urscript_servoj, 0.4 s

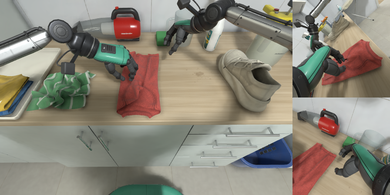R joints 87 40 -81 80 80 -48 39, 645 -94 963, -6 41 -91, 99 15 0, 48, tips 15 15 124, 24 78 125, 7 78 126, -10 40 66, -21 39 59. L joints 75 54 -71 107 104 -51 -43, 482 70 951, 13 -18 -97, -11 97 -20, 12, tips 15 -33 124, 23 -61 125, 6 -61 125, -10 -40 66, -21 -39 60. Torso joints 251. Base. Head 0 46. Camera 130 0 1295, 61 0 -80, 0 -100 0
servoj([1.5173, 0.7013, -1.4154, 1.3967, 1.4035, -0.8366, 0.6890]) # right
rq_move(127) # right
set_thumb([0.015, 0.015, 0.124]) # right
set_index([0.024, 0.078, 0.125]) # right
set_middle([0.007, 0.078, 0.126]) # right
set_ring([-0.010, 0.040, 0.066]) # right
set_little([-0.021, 0.039, 0.059]) # right
servoj([1.3057, 0.9455, -1.2477, 1.8625, 1.8093, -0.8977, -0.7581]) # left
rq_move(223) # left
set_thumb([0.015, -0.033, 0.124]) # left
set_index([0.023, -0.061, 0.125]) # left
set_middle([0.006, -0.061, 0.125]) # left
set_ring([-0.010, -0.040, 0.066]) # left
set_little([-0.021, -0.039, 0.060]) # left
set_torso([0.251])
set_base([0.000, 0.000, 0.0000])
set_head([0.0011, 0.8013])

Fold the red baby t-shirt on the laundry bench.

rq_move(126) # right
set_index([0.024, 0.079, 0.126]) # right
set_middle([0.007, 0.079, 0.126]) # right
servoj([1.2392, 0.9251, -1.2146, 1.8431, 1.8950, -0.9378, -1.0445]) # left
rq_move(244) # left
set_thumb([0.014, -0.034, 0.124]) # left
set_index([0.024, -0.059, 0.125]) # left
set_middle([0.006, -0.059, 0.125]) # left
set_ring([-0.011, -0.040, 0.066]) # left
set_little([-0.020, -0.039, 0.060]) # left
set_base([0.000, 0.000, -0.0001])
